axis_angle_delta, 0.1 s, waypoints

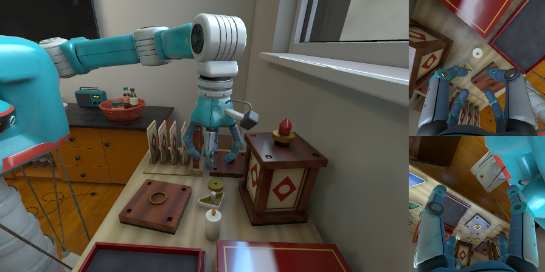R 245 -66 342, 0 0 -100, -9 100 0, 126, tips 0 -73 123, 72 0 123, 0 72 123, -72 0 123. L 587 150 219, -1 0 -100, 17 -98 -1, 48, tips 0 31 123, 30 0 123, 0 -30 123, -30 0 123. Base. Camera 685 -179 427, -30 85 -43, 94 34 2

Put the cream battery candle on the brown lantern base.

right position: 0.0 0.0 0.0
left position: 0.6 -0.8 -3.8; rotation: 0.00 0.01 -1.00 8.5; gripper: 4.9; thumb: 0.0 0.0 -0.1; index: 0.1 0.0 0.0; middle: 0.0 -0.1 0.0; ring: -0.1 0.0 0.0
